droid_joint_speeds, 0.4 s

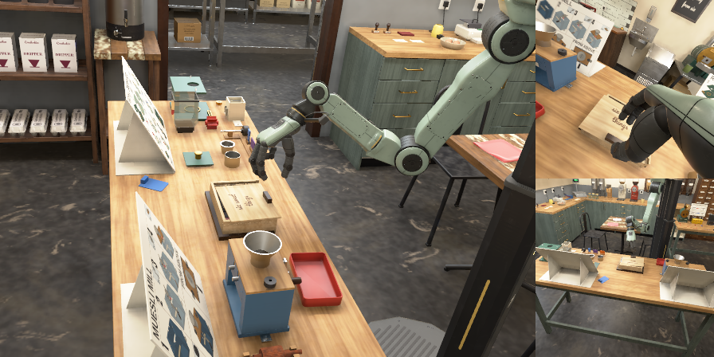R joints -31 17 104 26 -90 -16, 486 386 146, -18 12 -98, 51 86 1, 48, tips 19 20 149, 31 86 150, 8 88 150, -13 48 80. Torso joints 734. Base. Camera -303 1425 883, 53 -68 -50, -75 -66 11

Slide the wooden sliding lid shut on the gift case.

[-0.16, -0.07, -0.04, -0.34, 0.21, -0.10, 0.74, 0.001, 0.020, -0.004, -0.001, -0.016, -0.004, 0.000, -0.015, -0.004, 0.000, 0.001, -0.003, 0.000, 0.000, 0.000, 0.000]
